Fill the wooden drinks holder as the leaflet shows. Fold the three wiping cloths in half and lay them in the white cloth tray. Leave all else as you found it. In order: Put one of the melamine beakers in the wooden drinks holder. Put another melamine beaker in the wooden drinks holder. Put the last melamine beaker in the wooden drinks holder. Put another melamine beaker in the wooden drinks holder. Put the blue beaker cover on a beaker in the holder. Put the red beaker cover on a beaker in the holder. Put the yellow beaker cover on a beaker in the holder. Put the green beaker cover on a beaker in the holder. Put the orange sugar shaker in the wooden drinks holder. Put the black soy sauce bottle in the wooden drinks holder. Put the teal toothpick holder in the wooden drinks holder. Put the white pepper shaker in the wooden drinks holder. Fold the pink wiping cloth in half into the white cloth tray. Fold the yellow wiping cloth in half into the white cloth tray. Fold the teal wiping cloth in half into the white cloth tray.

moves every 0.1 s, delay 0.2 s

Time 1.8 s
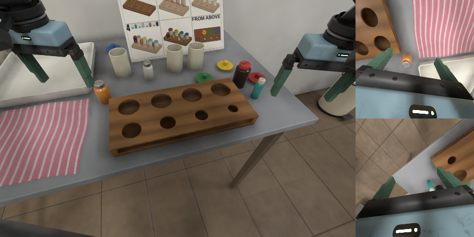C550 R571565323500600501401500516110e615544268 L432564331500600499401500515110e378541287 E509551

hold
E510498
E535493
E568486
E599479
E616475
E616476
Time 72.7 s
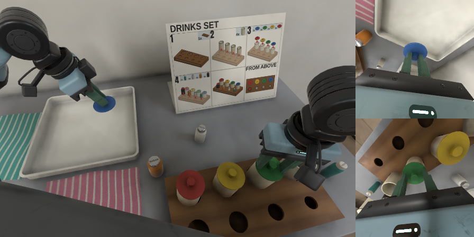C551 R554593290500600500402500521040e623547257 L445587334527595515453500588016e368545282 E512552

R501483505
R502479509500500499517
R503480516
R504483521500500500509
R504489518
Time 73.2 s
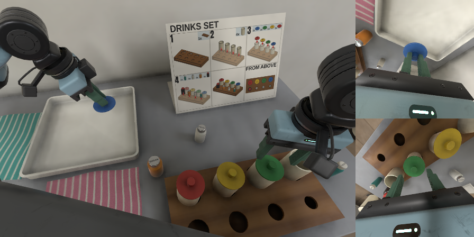C551 R555583295501600501402500521069e622543259 L445587334527595515453500588016e368545283 E512552

R503494512
R501497506
R500499502500500500500
hold
hold
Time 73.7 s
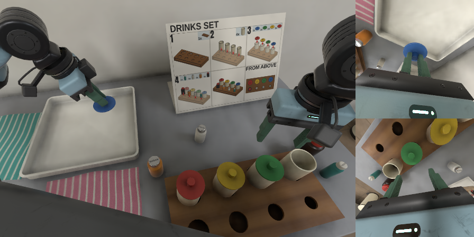C551 R556581300500600500402500520070e621542261 L445587334527595515453500588016e368545282 E512552

B498498500
B493493500
B487486500
B480479500
B474473500
B471469499
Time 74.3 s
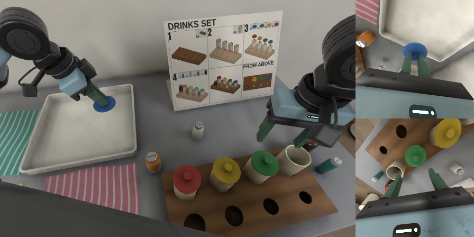C551 R556581299500600500402500520070e621542260 L445587334528595514453500589016e368545282 E512552

B469468499
B470468500
B472470500
B475474500
B480479500
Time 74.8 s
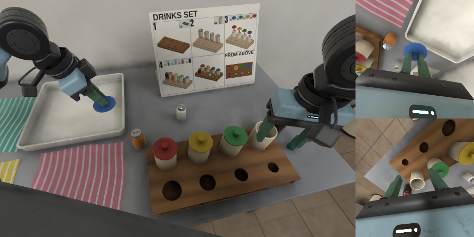C551 R556581300500600501402500520070e621542261 L445587334527595515453500588016e368545283 E512552

B486486500
B494494499
hold
hold
hold
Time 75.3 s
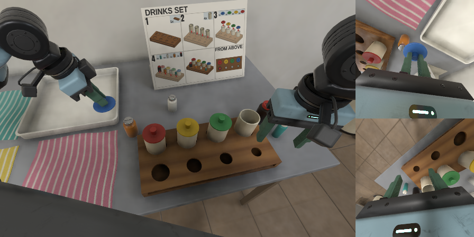C551 R556581300500600501402500520070e621542261 L445587334527595515453500588016e368545282 E512552

hold
hold
hold
hold
R506500503 L507499500
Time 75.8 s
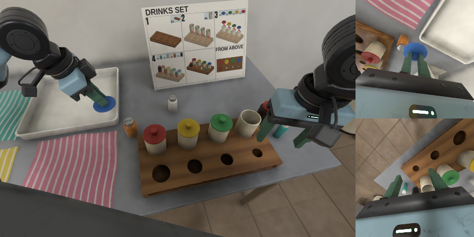C551 R556581300500600500402500520070e621542261 L445587334527595515453500588016e368545282 E512552

R513501507 L515498500
R524502513 L527497501500499500500
R532502517 L537496502
R537501520 L543496502500499500500
R539501521 L545496501500498500500
